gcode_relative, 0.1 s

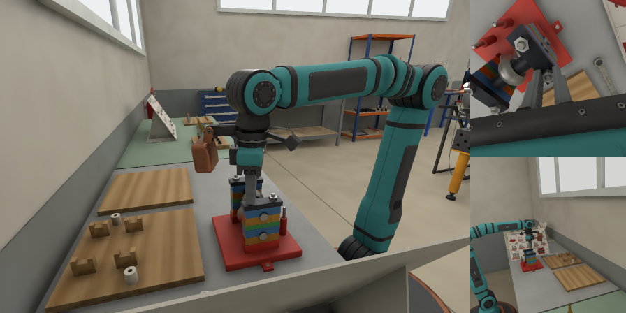R 515 99 1017, 0 0 -100, 40 91 0, 16. Base. Camera 667 551 1282, -23 -91 -34, -97 25 -1

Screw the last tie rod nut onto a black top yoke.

G91 G1 X0.7 Y0.3 Z0.0 A0.1 B-0.1 C-11.9 S0.0
